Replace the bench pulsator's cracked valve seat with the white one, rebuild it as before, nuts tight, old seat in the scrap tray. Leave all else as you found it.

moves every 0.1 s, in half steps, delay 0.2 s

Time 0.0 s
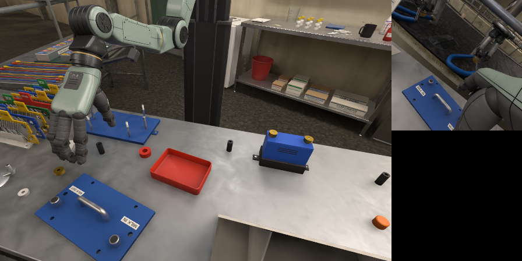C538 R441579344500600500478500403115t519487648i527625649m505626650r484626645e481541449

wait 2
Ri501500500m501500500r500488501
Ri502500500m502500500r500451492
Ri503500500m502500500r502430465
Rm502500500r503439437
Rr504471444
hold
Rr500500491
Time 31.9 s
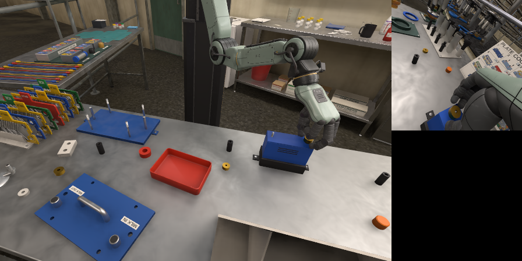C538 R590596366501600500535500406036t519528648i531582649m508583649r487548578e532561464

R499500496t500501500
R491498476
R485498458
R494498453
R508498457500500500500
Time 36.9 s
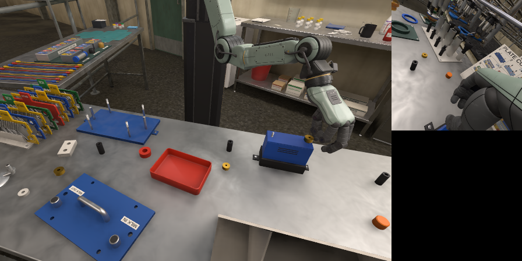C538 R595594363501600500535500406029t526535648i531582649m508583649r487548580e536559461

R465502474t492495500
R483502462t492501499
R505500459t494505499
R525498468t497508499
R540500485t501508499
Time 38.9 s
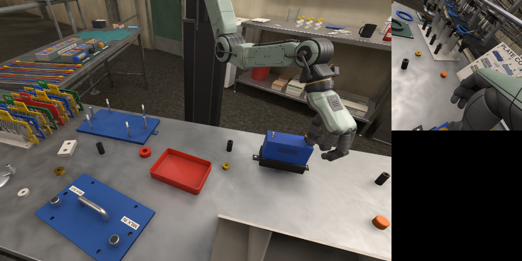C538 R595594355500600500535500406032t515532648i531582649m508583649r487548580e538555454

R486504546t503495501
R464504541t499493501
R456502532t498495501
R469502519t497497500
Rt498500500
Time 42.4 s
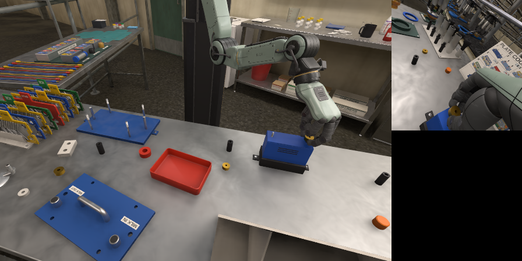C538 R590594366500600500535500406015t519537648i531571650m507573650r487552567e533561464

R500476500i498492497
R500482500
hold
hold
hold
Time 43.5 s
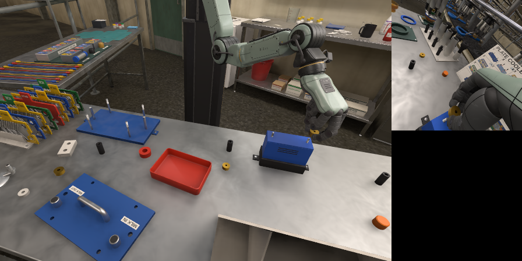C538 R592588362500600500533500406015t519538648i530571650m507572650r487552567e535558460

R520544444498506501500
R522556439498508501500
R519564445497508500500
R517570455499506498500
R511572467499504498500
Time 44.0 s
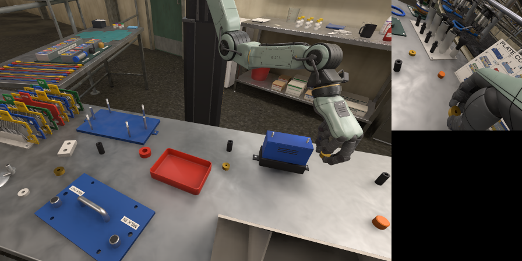C538 R597600348499600500527501404015t519538648i530571650m507572650r487552567e541550449

R506570482
R502566496t501515496
R500552500
R501540502
R501530502
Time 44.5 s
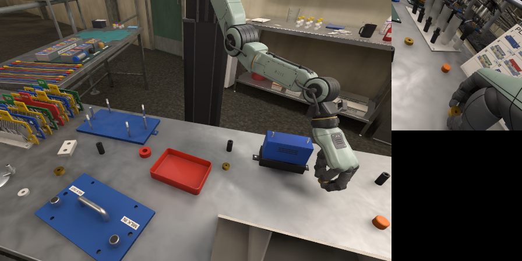C538 R599618343499600500525501403015t519537648i530571650m507572650r487552567e544545444

R498520501
R498508501
hold
R500500500
hold
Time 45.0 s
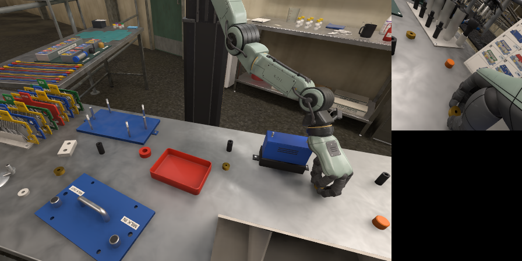C538 R599623344500600500525500403015t518537648i530571650m507572650r487552567e544544443

hold
Rt501510497i499495499m500495498
Rt500502500i500499500m500499500
Rt500499500i500501500m500501500
hold
Rt500499500i500501500m500501500
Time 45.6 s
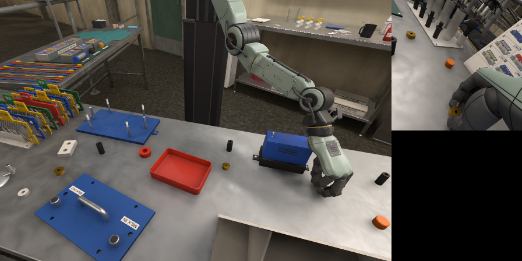C538 R599623343500600500525500403018t518536649i531572650m507573650r487552567e544544443

Ri500501500m500501500
Rt500497500i500504500m500504500
Rt501493500i500510500m500509500r500498504
Rt501490500i500512500m500511500r500497507
Rt501489500i500512500m501511500r500497509
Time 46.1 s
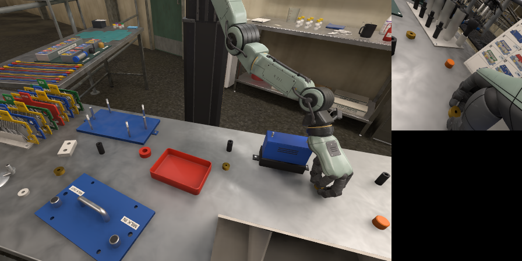C538 R599623343500600500525500403023t518534649i531575650m507576650r487552567e544544443

Rt501489500i500511500m501511500r500499507
Rt500489500i500511500m501511500r500500505
Rt500489500i500511500m500511500r500500503
Rt500489500i500511500m500511500
Rt500491500i500509500m500509500
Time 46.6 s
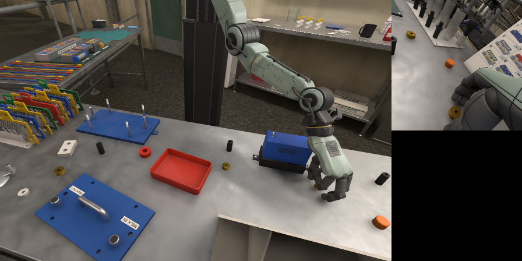C538 R599623343500600500525500403061t519516649i531596650m508596650r487549579e544544443

R500500500t500495500
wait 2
Rt500499500
hold
R500494500
R500476500t499499500
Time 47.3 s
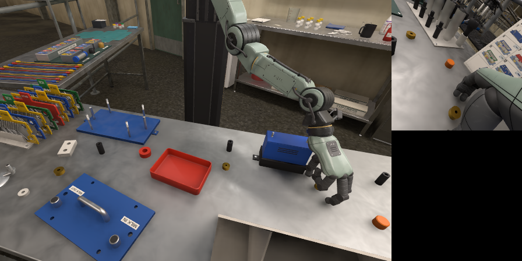C538 R599623343500600500525500403077t520508649i531604650m508605650r487549579e545544443

R500456500
R498446501
R498444501
R500442500
R500444500
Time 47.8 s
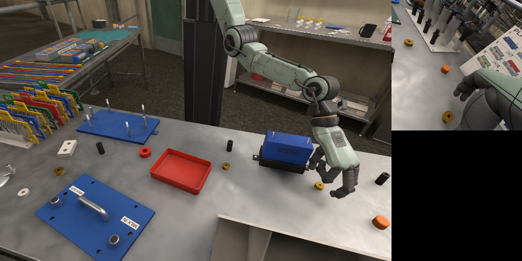C538 R599610343500600499525500403078t519507649i531604650m508605650r487549579e543547446

R500444500
R500442500
R497442503500502500500
R489446512500508500500
R475460532501518502500
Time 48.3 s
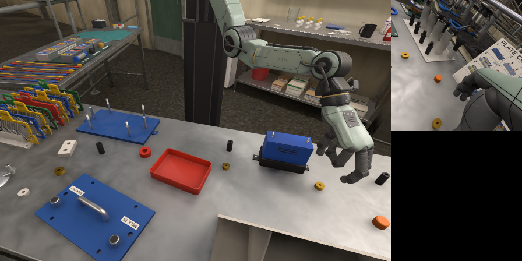C538 R598594344500600499524499403078t519507649i531604650m508605650r487549579e543547446

R460476549501528502500
R451492560500534500500
R449504564500538500500
R448514565503538500500
R449518561503536500500
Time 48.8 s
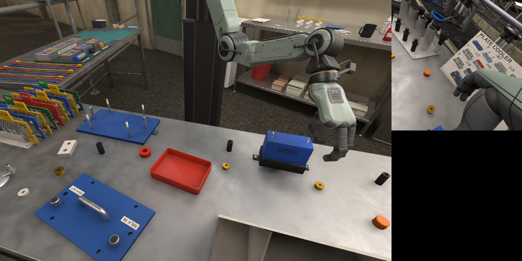C538 R586590358501600499495499400078t519507649i531604650m508605650r487549579e539556457

R457520555501532502500
R465516542501524502500
R482508523501514502500
R495504507
hold
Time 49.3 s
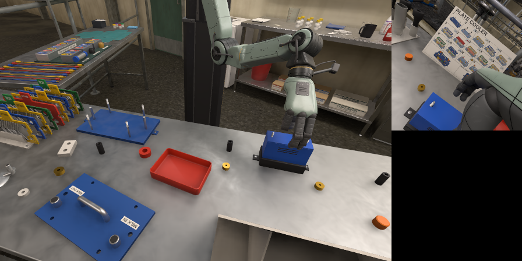C538 R577594369501600499473499404078t519507649i531604650m508605650r487549579e534562467

hold
R499516498t500501500i500498500m500497500
R498532501t500504500i500496500m500495500
R498538501501500502500i500496500
R500534500i500495500m500495500
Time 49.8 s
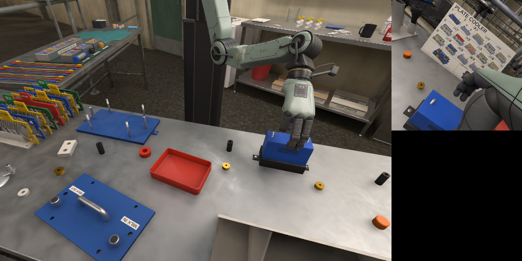C538 R577598369500600500473500404073t519509649i531602650m508601650r487549579e534563468

R500526500t500503500i500495500m500495500
R500516500t500503500i500495500m500495500
Rt500503500i500495500m500494500
R498502501t500504500i500495500m500494500
Rt500504500i500495500m500494500
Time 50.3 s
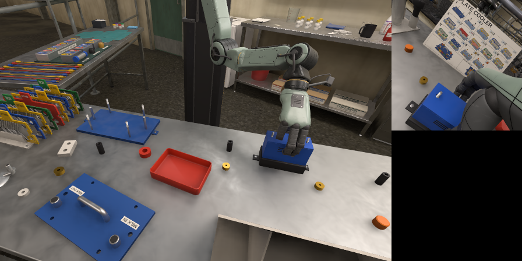C538 R577603369499600500473500404062t519513649i531595650m508594650r487549579e533563469

Rt500504500i500495500m500494500
Rt500504500i500495500m500499500
Rt500500499i500494500
Rt500503500i500499500m500497499
R500498500t500507499i500498499m500495498r500500498
R500492500t501512499i499497499m500494498r500500496
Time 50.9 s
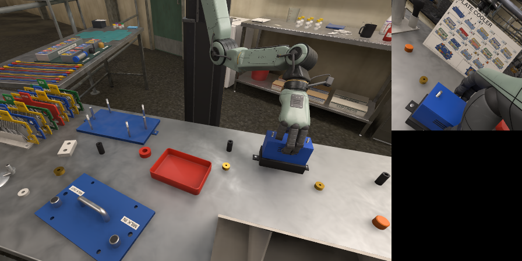C538 R577603369499600500473500404056t519515649i531589650m508590650r487549579e533563469

R500484500t501512499i499496499
R500478500t501512499i499494499m500494499r500500496
R500474500r500500497
R500482500r500500497
Rr500501497
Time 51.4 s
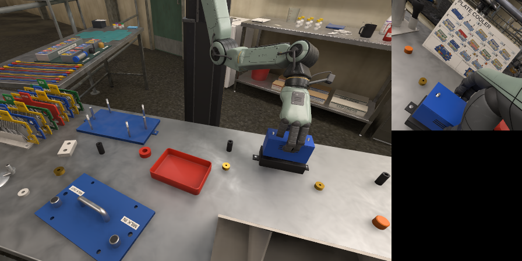C538 R577600369499600500473500404054t520516649i530589650m508589650r487549574e534563468

hold
R500498500t500512499r500501497
hold
R500490500r500501497
R500482500
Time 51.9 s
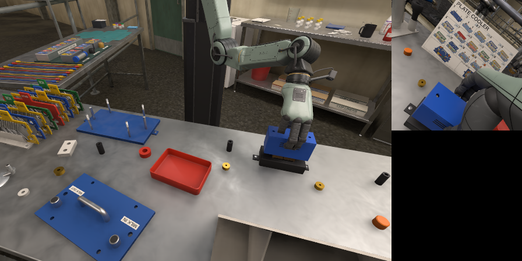C538 R577598369499600500473500404054t519516649i530589650m508589650r487550569e534563468

R500472500
R500466500r499501499
R500454500
R500446500
R500442500
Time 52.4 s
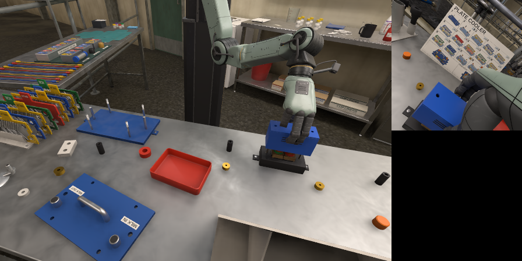C538 R577588369500600500473500404053t519516649i530589650m508589650r486551567e535562466

R498442501
R496442501
R488448505
R462466511
R433486520
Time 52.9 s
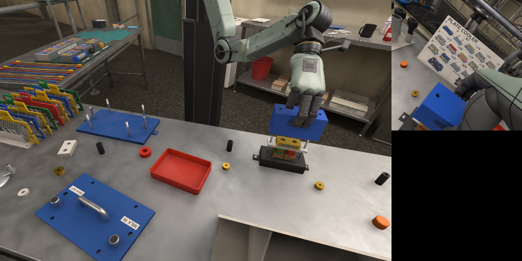C538 R575574370500600500473500404053t519516649i530589650m508589650r486551567e537559462

R411506528
R399518533
R398524534
R399526533501498502500
R401532531
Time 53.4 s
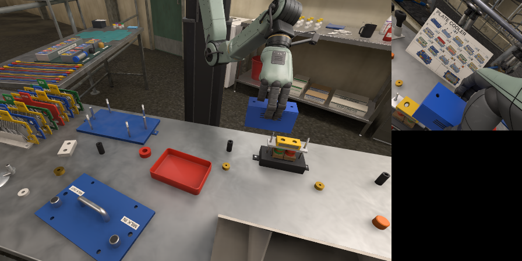C538 R550577378500600500474500404053t519516649i530589650m508589650r486551567e524566472

R402538530
R404540531
R404540531
R404542531
R406544532
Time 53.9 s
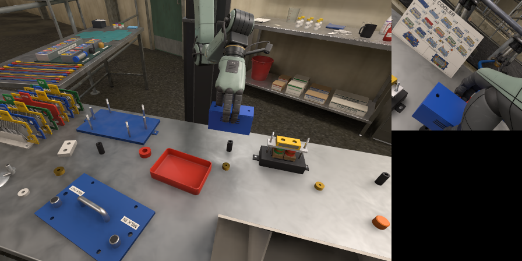C538 R523588386500600500474500403053t519516649i530589650m508589650r486551567e512571488

R418548527
R434556521
R461562512
R485562504
R498554501
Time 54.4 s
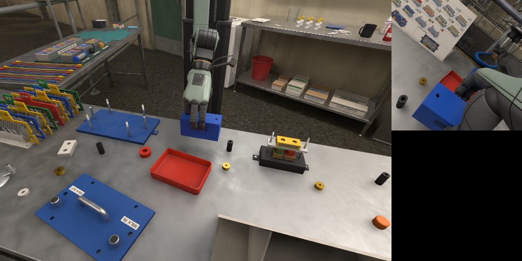C538 R505603391500600501474501403053t519516649i530589650m508589650r486551567e509573502

R500542500
R500532500
R500522500
R501510502
hold
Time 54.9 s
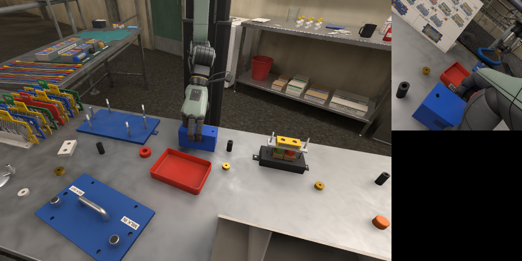C538 R505613391499600500474500403053t519516649i530589650m508589650r486551567e509573506

R500500500
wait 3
Rt500506500i500498500m500497500
Rt500499500i500499500m500499500
Ri500501500m500501500
hold
Rt500500499i500502500m500502500
Rt500499500
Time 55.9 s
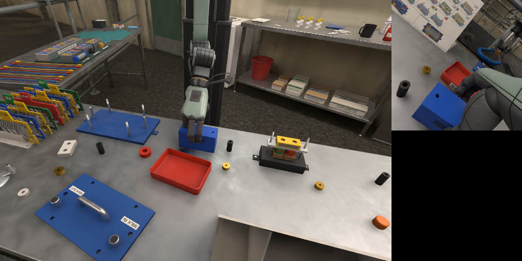C538 R505613392499600500474500403058t519514648i531591650m509591650r486551567e509573506

Rt500495500i500505500m500505500r500500501
Rt500494500i500509500m500510500r500498506
Rt500496500i500509500r501497508
Rt501500500r501497508
Rt500502500r501499506
Rr500500504
Rr500500503
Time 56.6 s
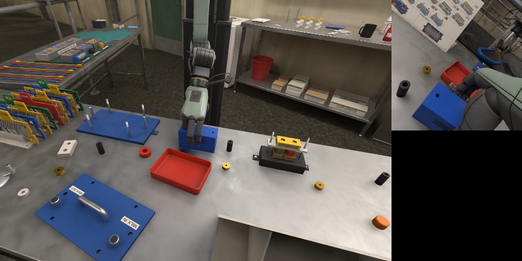C538 R505613392499600500474500403071t519510648i531600650m509601650r487548576e509573506

Rt500501500
R500490500r500500501
R500468500
R502450499
R503442497
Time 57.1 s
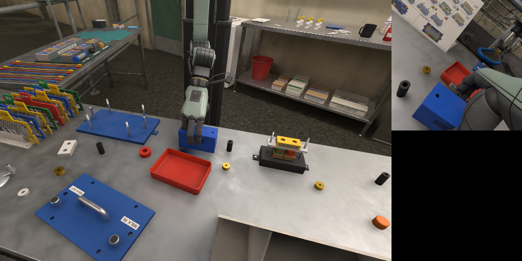C538 R505611392499600500474500403070t519511648i531601650m509601650r487548579e509573505

R516448494
R539462488
R569476479
R591490471
R602496466
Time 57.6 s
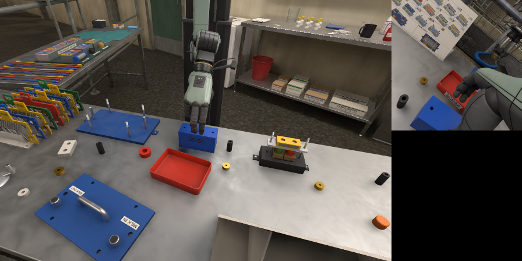C538 R511598390499600500474500403070t519511648i531601650m509601650r487548580e509572498

R605496466
R605496466
R605496466500500497500
R604496468
R604496468
